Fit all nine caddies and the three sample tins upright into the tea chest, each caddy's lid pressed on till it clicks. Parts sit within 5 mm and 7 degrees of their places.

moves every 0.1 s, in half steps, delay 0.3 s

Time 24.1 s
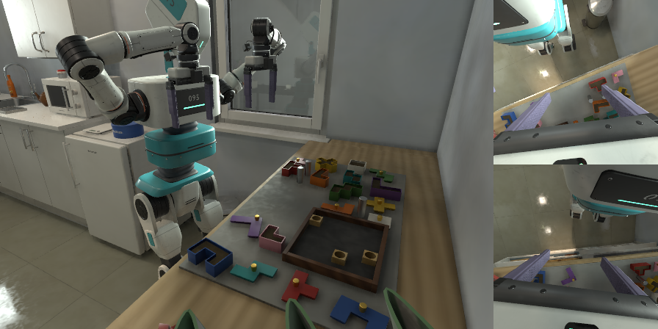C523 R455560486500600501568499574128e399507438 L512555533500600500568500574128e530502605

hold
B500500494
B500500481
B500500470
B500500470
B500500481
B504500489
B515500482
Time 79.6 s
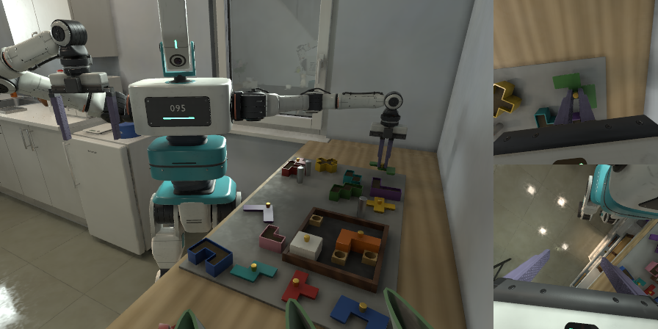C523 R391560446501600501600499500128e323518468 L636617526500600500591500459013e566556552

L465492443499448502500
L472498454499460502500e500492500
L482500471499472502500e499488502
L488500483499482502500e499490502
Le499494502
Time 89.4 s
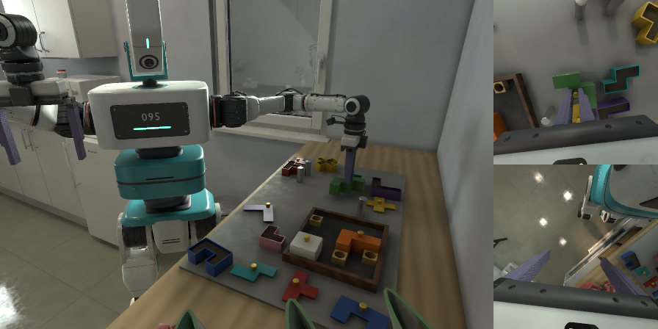C523 R386560405500600501598499518128e315518415 L588612485500600499554500584013e538554542

L467494444500576500500
L468498446500576500500
L468500446500578500500
L467500444500578500500e527506468
L467498444499578502500e526510469
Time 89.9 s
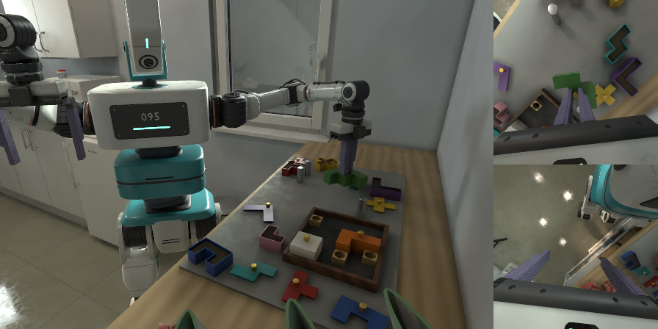C523 R386560405500600501598499518128e315518415 L580601473500600500593500537013e543546537

L468498446499578502500e527508465
L468500446500576500500
L466500446498576499500
L466500446498578499500
L468500446500578500500
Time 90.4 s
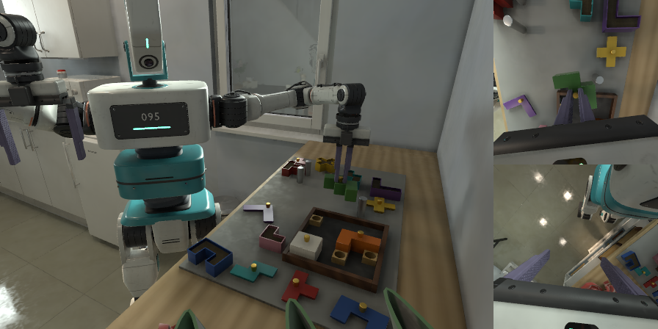C523 R386560405500600501598499518128e315518415 L571601457499600500593501463013e551547528

L468500446500578500500
L468500446500578500500
L468498446500578500500
L468498446499576502500
L469500449497574500500
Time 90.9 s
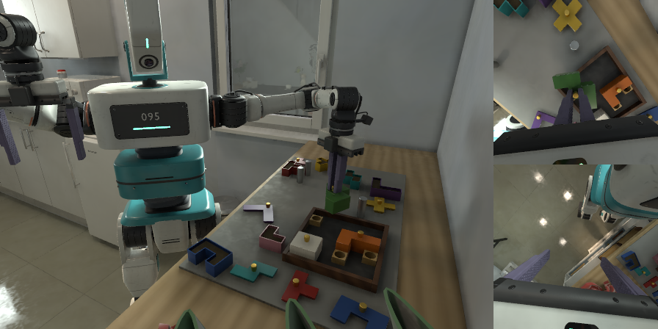C523 R386560405500600501598499518128e315518415 L562602442500600500542501409013e558546516

L471500453498568499500
L475500461500556500500
L483504469500542500500
L489514481498526499500
L494522491499514502500
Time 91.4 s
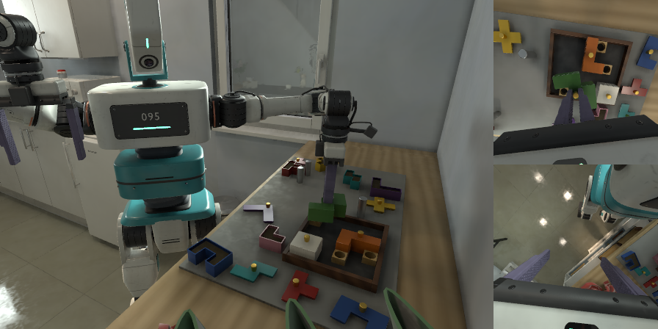C523 R386560405500600501598499518128e315518415 L554602428500600500472500404013e563547501

L498522496499506502500
L500516500
hold
hold
L500500500
